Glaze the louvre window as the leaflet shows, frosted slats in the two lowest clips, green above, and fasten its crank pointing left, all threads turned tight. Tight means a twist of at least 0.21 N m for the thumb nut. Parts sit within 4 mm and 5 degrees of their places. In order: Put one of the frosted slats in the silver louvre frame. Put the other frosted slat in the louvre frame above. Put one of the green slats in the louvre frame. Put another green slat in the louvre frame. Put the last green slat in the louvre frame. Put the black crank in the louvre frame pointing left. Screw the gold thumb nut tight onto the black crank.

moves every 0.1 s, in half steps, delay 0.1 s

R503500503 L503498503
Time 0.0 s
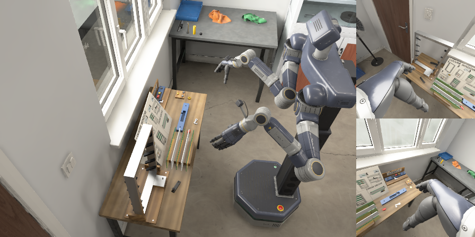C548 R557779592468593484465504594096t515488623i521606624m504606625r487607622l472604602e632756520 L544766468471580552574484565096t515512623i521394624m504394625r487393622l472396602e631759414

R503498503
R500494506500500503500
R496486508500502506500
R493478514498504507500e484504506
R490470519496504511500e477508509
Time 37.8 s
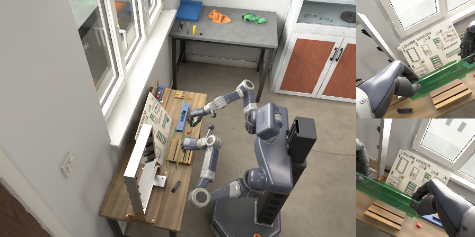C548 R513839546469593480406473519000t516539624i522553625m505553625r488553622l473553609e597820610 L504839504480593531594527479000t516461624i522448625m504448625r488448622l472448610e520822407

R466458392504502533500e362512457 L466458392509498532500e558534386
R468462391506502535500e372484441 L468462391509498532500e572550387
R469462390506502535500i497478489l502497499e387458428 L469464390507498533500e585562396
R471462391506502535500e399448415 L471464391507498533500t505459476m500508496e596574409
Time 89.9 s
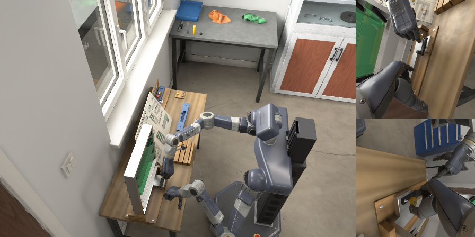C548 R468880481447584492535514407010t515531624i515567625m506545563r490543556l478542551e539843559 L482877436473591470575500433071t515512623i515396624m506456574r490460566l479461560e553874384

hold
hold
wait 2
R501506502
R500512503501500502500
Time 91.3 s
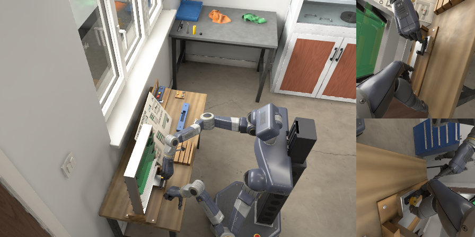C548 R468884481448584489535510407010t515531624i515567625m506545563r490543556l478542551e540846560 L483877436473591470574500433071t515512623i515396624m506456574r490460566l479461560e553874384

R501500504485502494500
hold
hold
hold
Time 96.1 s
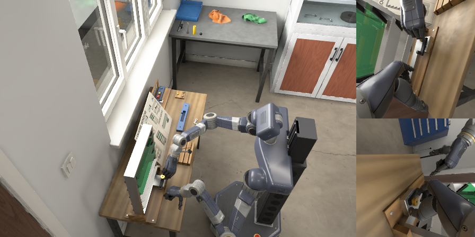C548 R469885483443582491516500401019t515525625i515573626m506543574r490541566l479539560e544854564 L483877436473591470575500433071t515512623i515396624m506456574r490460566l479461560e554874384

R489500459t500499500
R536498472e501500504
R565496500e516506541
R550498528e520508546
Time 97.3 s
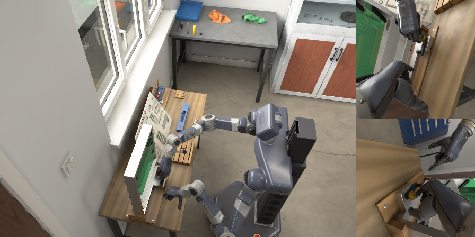C548 R463885484443582492515500401017t515524624i515570625m506543574r490541566l479539560e543853563 L483877436473591470574500433071t515512623i515396624m506456574r490460566l479461560e554874384

R503500495
R506500474
R516498460
R543498477e506502513
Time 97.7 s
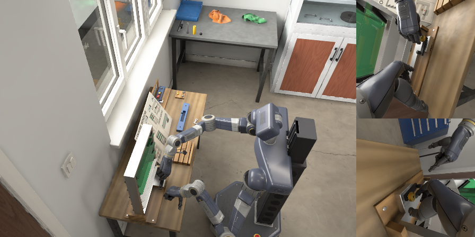C548 R464885480443582492515500401017t515524624i515569626m506543574r490541566l479539560e542853560 L483877436473591470574500433071t515512623i515396624m506456574r490460566l479461560e554874384

R562498505e518506543
R546498532e522510544
R506498542t503507499e515508527
R461500525t501502500e494496490
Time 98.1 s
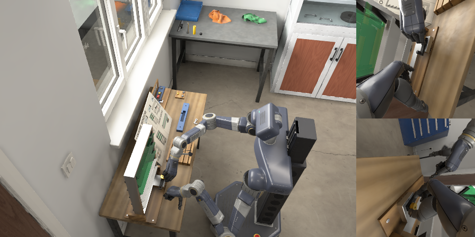C548 R473885482443582492515500401019t515523625i515569626m506543574r490541566l479539560e546854568 L483877436473591470574500433071t515512623i515396624m506456574r490460566l479461560e554874384

R441500498
R457498474
R499500462
R543496477
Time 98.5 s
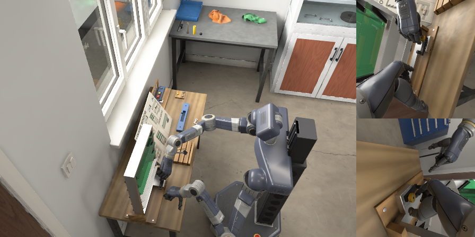C548 R464885480444582492515500401017t515524625i515570626m506543574r490541566l479539560e542852560 L482877436473591470575500433071t515512623i515396624m506456574r490460566l479461560e554874384

R563496507
R546498532e521510543
R506498542t503507499e513502528
R461500525t501502500e494494490
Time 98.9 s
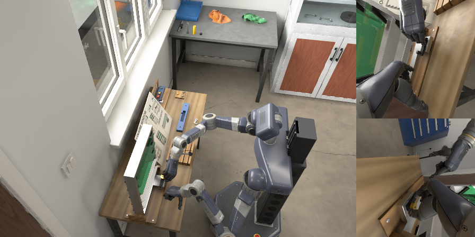C548 R473885483443582492515500401018t515523625i515570626m506543574r490541566l479539560e546854568 L483877436473591470574500433071t515512623i515396624m506456574r490460566l479461560e554874384

R439500496e478490456
R457500474t500499500e477486454
R500500460i500495499
R543496477i500499500
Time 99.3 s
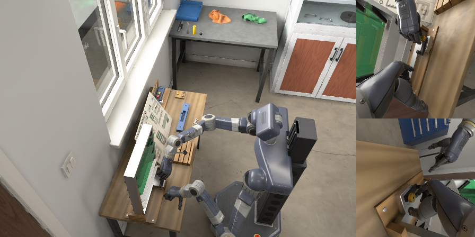C548 R464885480444582492515500401017t515524625i515570626m506543574r490541566l479539560e542852561 L482877436473591470574500433071t515512623i515396624m506456574r490460566l479461560e553874384

R563496507
R546498532
R506498542t502507499
R460500524t500502500
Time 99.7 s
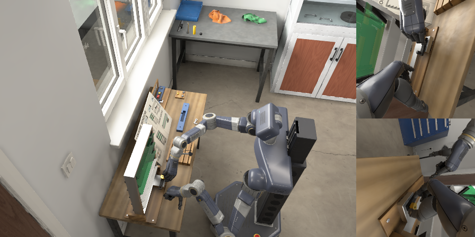C548 R473885483443582492515500401019t515523625i515570626m506543574r490541566l479539560e546855568 L483877436473591470574500433071t515512623i515396624m506456574r490460566l479461560e554874384

R439500496e477484457
R457500474e478482456
R499500462i500495499e487492472
R543496477i500499500e506502513
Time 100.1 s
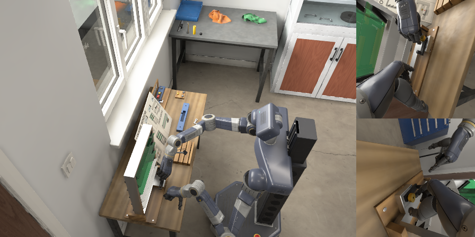C548 R464885480444582492515500401017t515524625i515570626m506543574r490541566l479539560e542852561 L482877436473591470574500433071t515512623i515396624m506456574r490460566l479461560e554874384

R565496505
R546498532
R506498542t504506499
R460498524t501502499
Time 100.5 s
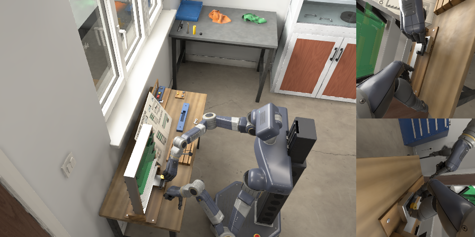C548 R473885483443582492515500401018t515524625i515570626m506543574r490541566l479539560e546854569 L483877436473591470574500433071t515512623i515396624m506456574r490460566l479461560e554874384

R439500496
R457500474t499499500i499497499
R500500460i500495499e488490473
R543496477i500499499e504496515
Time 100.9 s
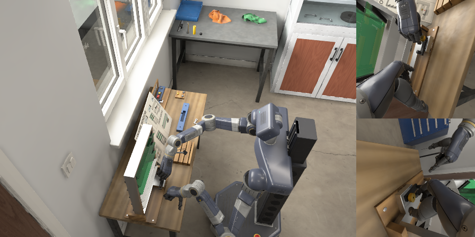C548 R464885480444582492515500401017t515525624i515570626m506543574r490541566l479539560e542852561 L482877436473591470575500433071t515512623i515396624m506456574r490460566l479461560e554874384

R563496507
R544498533t503504500
R506498542t504506499
R461500525t501502500
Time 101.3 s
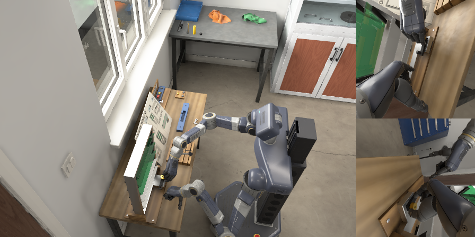C548 R473885483443582492515500401018t514523624i515569625m506543574r490541566l479539560e546854569 L483877436473591470574500433071t515512623i515396624m506456574r490460566l479461560e554874384

R441500495
R458500472
R498500460i500495500
R543496477e503496513
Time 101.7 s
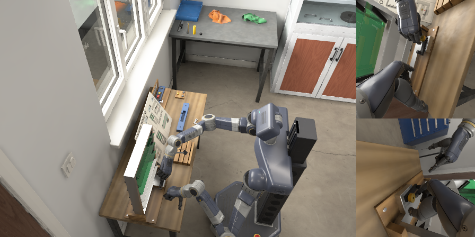C548 R464885480444582492515500401018t515524624i515570625m506543574r490541566l479539560e542852560 L482877436473591470575500433071t515512623i515396624m506456574r490460566l479461560e554874384

R565496505i500499500
R544498533
R506498542t504506499
R461500525t501502500
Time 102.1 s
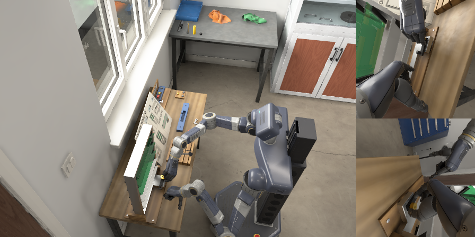C548 R473885483443582492515500401018t515524625i515569625m506543574r490541566l479539560e546854569 L483877436473591470574500433071t515512623i515396624m506456574r490460566l479461560e554874384

R440500501
R453500500t499500500i499497500
Ri500494500
Ri500498500
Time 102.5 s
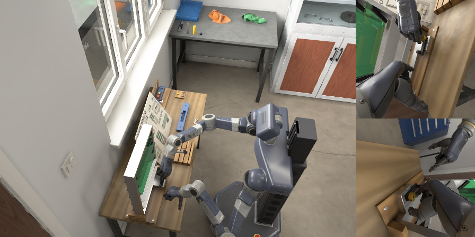C548 R463885484444582492515500401017t515525624i515570625m506543574r490541566l479539560e543853563 L482877436473591470575500433071t515512623i515396624m506456574r490460566l479461560e554874384

R503496500
hold
R504498489
R507498468e492494481
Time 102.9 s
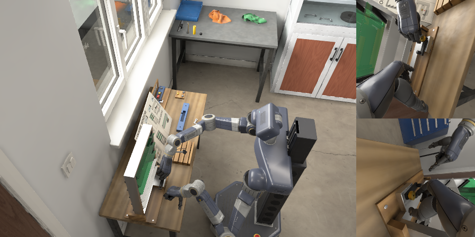C548 R463885483443582492515500401017t515525624i515569626m506543574r490541566l479539560e543853562 L483877436473591470574500433071t515512623i515396624m506456574r490460566l479461560e554874384

R524498464e495494491
R554498486e511504525
R560498515e520508546
R535498538t505505500
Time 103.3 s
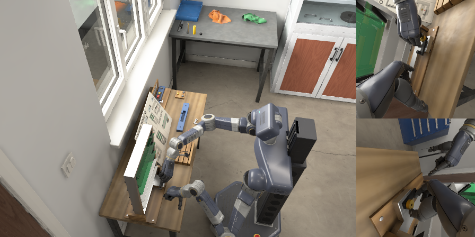C548 R470885479443582492515501401023t511519625i515569625m506543574r490541566l479539560e545852566 L482877436473591470574500433071t515512623i515396624m506456574r490460566l479461560e554874384

R491500539t504505500
R449502517t501501500
R444500487
R467500467
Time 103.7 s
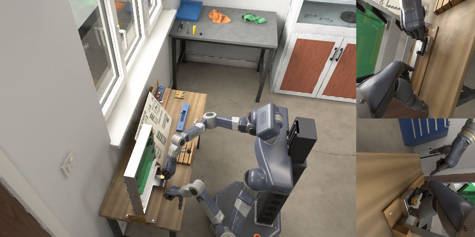C548 R466885483443582491515500401019t516525625i515574626m506543574r490541566l479539560e543852563 L483877436473591470575500433071t515512623i515396624m506456574r490460566l479461560e554874384

R513498463
R554496486e511504525
R561496516e520506549
R537498537e521508543
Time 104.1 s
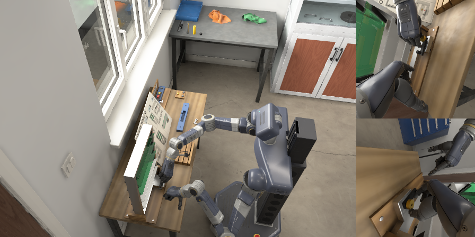C548 R470885479443582492515501401023t513519625i515569626m506543574r490541566l479539560e545853566 L482877436473591470574500433071t515512623i515396624m506456574r490460566l479461560e553874384

R491498539t502504499e509504516
R449500517t500501500e488494476
R444500487
R467500467
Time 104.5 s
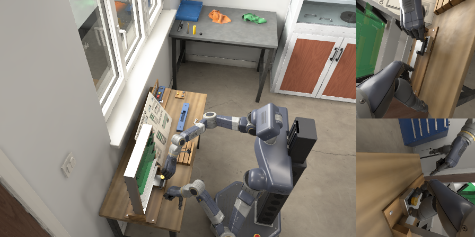C548 R467885483443582491515500401019t515524624i515574626m506543574r490541566l479539560e543852564 L483877436473591470575500433071t515512623i515396624m506456574r490460566l479461560e554874384

R515498461
R554496486
R558498516
R534498537t504505499e521506543
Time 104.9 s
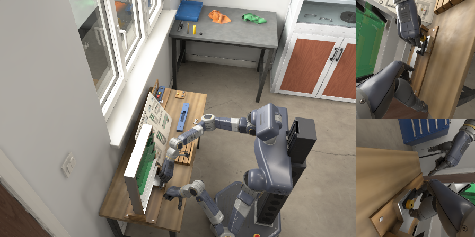C548 R470885479443582492515501401022t512519625i515569626m506543574r490541566l479539560e545853566 L482877436473591470574500433071t515512623i515396624m506456574r490460566l479461560e553874384

R491498539t503505499e507498518
R452500517t501501500e488494476
R444500487e477490451
R466500469e480490454
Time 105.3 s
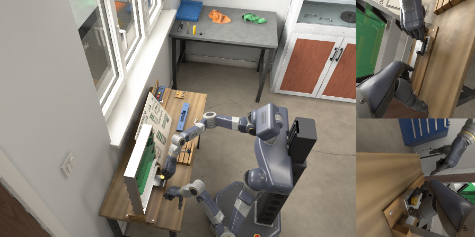C548 R467885483443582491515500401019t516525624i515574626m506543574r490541566l479539560e543852564 L483877436473591470575500433071t515512623i515396624m506456574r490460566l479461560e554874384

R513500463e493496482
R555496485e509504523
R560496515e520510546
R534498537e521510540
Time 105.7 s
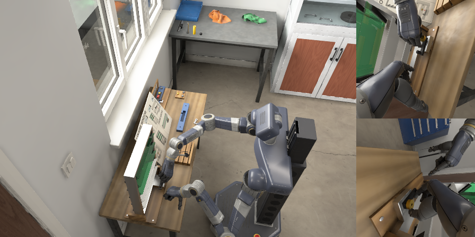C548 R470885479443582492515501401023t513519625i515569626m506543574r490541566l479539560e545852567 L482877436473591470574500433071t515512623i515396624m506456574r490460566l479461560e553874384

R491498539t502505499
R450500516t500501500
R444502487
R467500467
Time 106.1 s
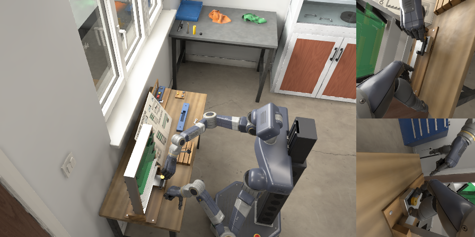C548 R467885483443582491515500401019t515525625i515573626m506543574r490541566l479539560e543852563 L483877436473591470575500433071t515512623i515396624m506456574r490460566l479461560e554874384

R515498461
R554496486e510500528
R560496518
R535498538t504505499
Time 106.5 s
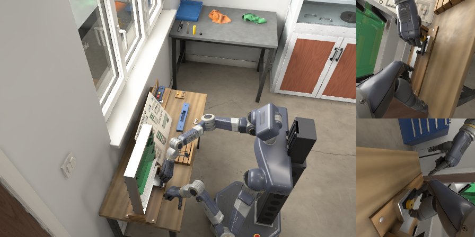C548 R470885479443582492515501401023t512519625i515569626m506543574r490541566l479539560e545852567 L482877436473591470574500433071t515512623i515396624m506456574r490460566l479461560e553874384

R491500539t503505499
R450500516t501501500
R445500484
R464500467t499499500
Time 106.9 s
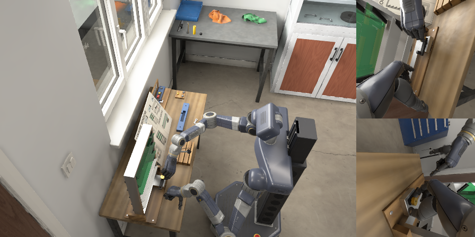C548 R467885483443582491516500401019t516525624i515574626m506543574r490541566l479539560e543852563 L483877436473591470575500433071t515512623i515396624m506456574r490460566l479461560e554874384

R513498463e491490484
R555496488
R561496516
R537500537t506505500
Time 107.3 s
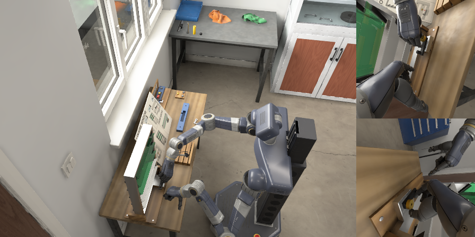C548 R470885479443582492515500401022t511519625i515569626m506543574r490541566l479539560e545852567 L482877436473591470574500433071t515512623i515396624m506456574r490460566l479461560e554874384

R490500540t504505500
R449500517t501502500
R442500497
R460498502t499499500
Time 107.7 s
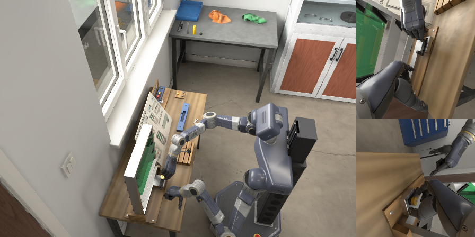C548 R467885483443582491516500401019t516525625i515574626m506543574r490541566l479539560e544852564 L483877436473591470575500433071t515512623i515396624m506456574r490460566l479461560e554874384

Ri500495499
Ri500498500
Ri500499500
hold
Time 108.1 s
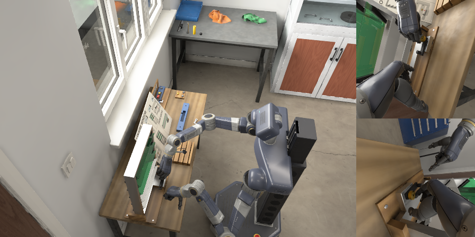C548 R463885484443582492515500401018t515524625i515570626m506543574r490541566l479539560e543852563 L483877436473591470574500433071t515512623i515396624m506456574r490460566l479461560e554874384

hold
R506498476e492490488
R515498456
R541498471
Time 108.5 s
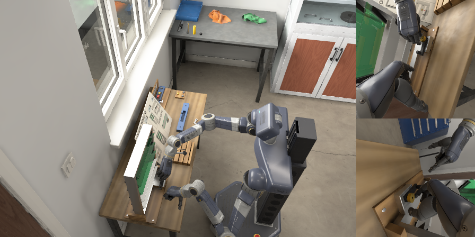C548 R465885479443582492515500401018t515524625i515569626m506543574r490541566l479539560e542850561 L483877436473591470574500433071t515512623i515396624m506456574r490460566l479461560e554874384

R561498504
R547498531t503505499
R512500542t505508499
R464498528t502503500e498498494
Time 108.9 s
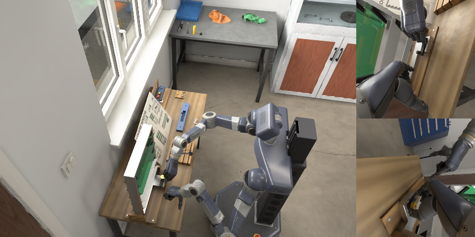C548 R472885483443582492515500401017t515524624i515569626m506543574r490541566l479539560e546853569 L483877436473591470574500433071t515512623i515396624m506456574r490460566l479461560e554874384

R440500501t500501500e478486458
R455500475t499499500e477484454
R495500460
R539496475
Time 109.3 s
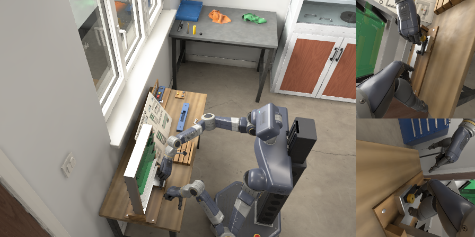C548 R465886479444582492515500401017t515525624i515570626m506543574r490541566l479539560e542850561 L482877436473591470575500433071t515512623i515396624m506456574r490460566l479461560e554874384

R562496505500498503500
R544498533500480500500
R507500549502462499500t504506500
R479500525499452498500t501502500
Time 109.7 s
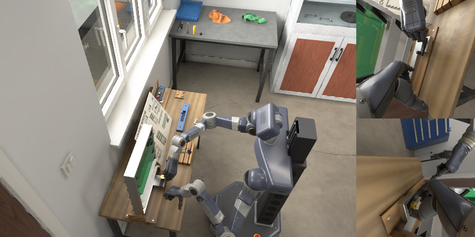C548 R472885484445582484529501404018t515524624i515569626m506543574r490541566l479539560e545853567 L483877436473591470574500433071t515512623i515396624m506456574r490460566l479461560e554874384

R474500488499450498500t501504500i500495500
R483498480500468500500t500505500i500499500
hold
Rt499500500i500499500
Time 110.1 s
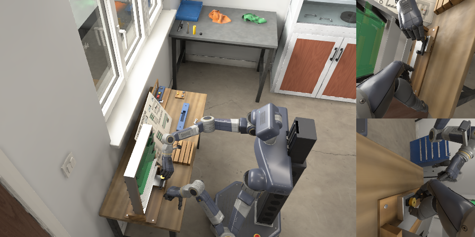C548 R468885481451582471551500414013t516527625i516568626m506543574r490541566l479539560e541851558 L482877436473591470574500433071t515512623i515396624m506456574r490460566l479461560e554874384

Rt500507498i501490498m500500499l500500499
Rt501515495i502483495m500500497r500500497l500500497
R503500500500504500500t502521493i503478492
R503500500500522500500i503480493m500500497r500500497l501500497e507502520
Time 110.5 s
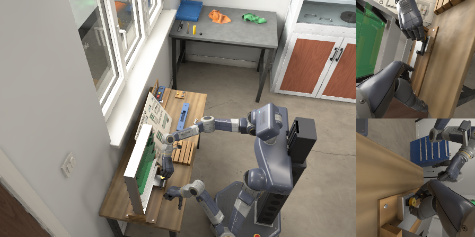C548 R468885481450582472550500413010t515529624i516564625m506543571r490540563l478540557e541851558 L483877436473591470574500433071t515512623i515396624m506456574r490460566l479461560e554874384

R504498499500540500500m500500497r500500497l501501498
R503498497498548501500m500500497l501501498
R503498497498550501500t504521493m500500497r500500497l500500498e507488530
R503498497501550502500t505521493m500500497l500500498
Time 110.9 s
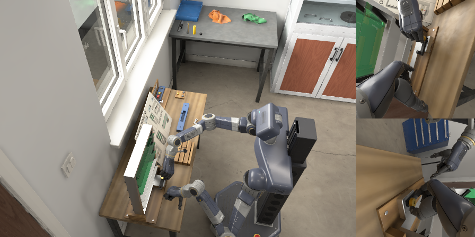C548 R468885481444582490518500402010t513529624i517564625m506543568r490540560l479540555e544851565 L483877436473591470574500433071t515512623i515396624m506456574r490460566l479461560e554874384

R502498496500550500500m500500497r500501497l500500498
R502498496500552500500
R502498496500552500500t506521493m500501498r500501498l500501498
R500498497500550500500
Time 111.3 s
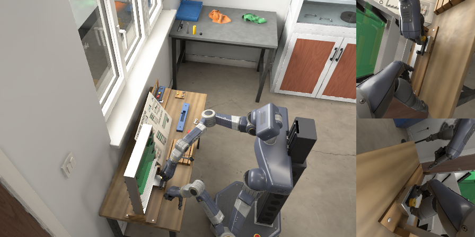C548 R468885481444582512481501402011t511528624i517563625m506544565r490541558l478541553e542845565 L483877436473591470575500433071t515512623i515396624m506456574r490460566l479461560e554874384

R500498497500552500500t508522493i501482494m500501498r500501498
R500498497501552502500t510522493l500501499
R499498498501548502500
R497498503500532503500t513523493i502484495r499501500
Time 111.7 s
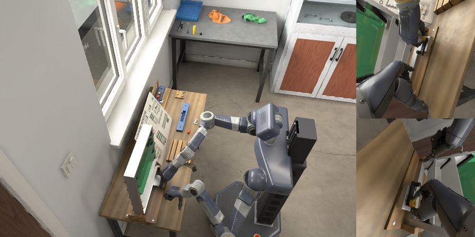C548 R469885480452582531447501415010t513528624i516562624m506544563r490542556l478542551e539844557 L483877436473591470575500433071t515512623i515396624m506456574r490460566l479461560e554874384

Rt508522493i502484495m500501500
R496498508500504500500
hold
hold
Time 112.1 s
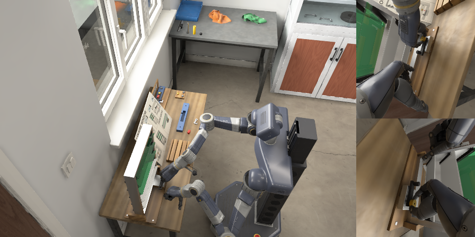C548 R469885479453582533443501418010t515529624i516562625m506545563r489543556l478542551e539844556 L483877436473591470574500433071t515512623i515396624m506456574r490460566l479461560e554873384

hold
R501498502500500500500
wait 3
R501498502500500500500
hold
R501498502
hold
R501498502500500500500
hold
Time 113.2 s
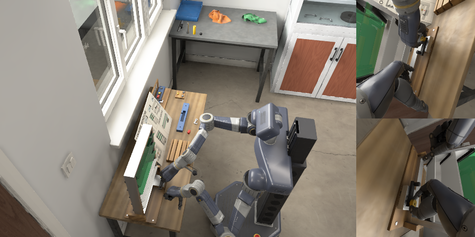C548 R469885479453582533444501417010t516529624i516562625m506545563r489543556l478542551e539844556 L483877436473591470574500433071t515512623i515396624m506456574r490460566l479461560e554874384

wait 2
Rt505520493i502485495
Rt502510498i501493498
Rt500499500i500501500
Rt500498500i500502500
Rt501498500i500503500
Rt501497500i500503500
Rt500495500i499506500m500499503r500499502l500499502
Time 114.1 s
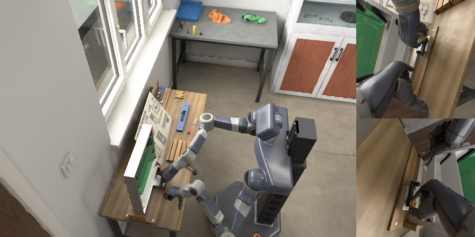C548 R469885479453582533444501417015t516526624i516566625m506545563r489543556l478542551e539844556 L483877436473591470574500433071t515512623i515396624m506456574r490460566l479461560e554874384

Rm500498507r501497504
Rm500498507r500498506l501498505
Rt500499500m500499507r500499504l501499503
Ri500501500m500500502l501498504
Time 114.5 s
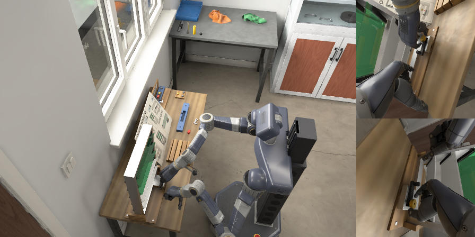C548 R469885479453582533443501418020t515522624i515571625m506543570r490540562l478540555e539844556 L483877436473591470574500433071t515512623i515396624m506456574r490460566l479461560e554874384

Rm500500502r500500502l501498503
Rm500500502l501499503
Rr500500502
Rm500501502r500500502
Rr500500502l500500501
hold
R503498503498488501500t500502500i500499500
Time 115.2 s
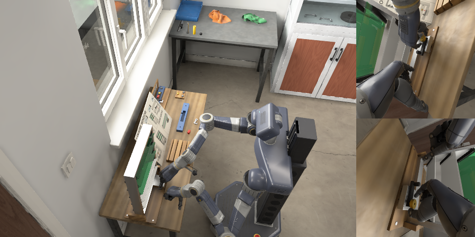C548 R469885479453582533443501418021t515522624i515572625m507544574r490540565l479539559e539844556 L483877436473591470574500433071t515512623i515396624m506456574r490460566l479461560e554874384

R502498509498462501500t500509499i501493499m500500499r500500499l500501499e510492539
R499498514500444500500t500503500i500498500m499500500r500500501l500501500e514490551
R497496515500438500500t500510498i501491498m500500498r500500499l500501499e515502542
R499496511498436501500t500496501i500503501m500500501r500500501l500500501e513516528
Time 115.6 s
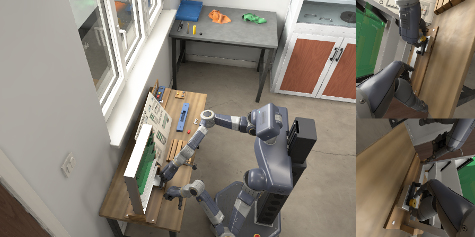C548 R469885481446582518471501404014t515527624i515568625m506544574r490540566l479539559e542843565 L483877436473591470574500433071t515512623i515396624m506456574r490460566l479461560e554874384

R499496508498438501500e511522517
R501498507497440500500t499494501i499504501
R499498508499434498500t500497500
R498498507500426500500t500499500
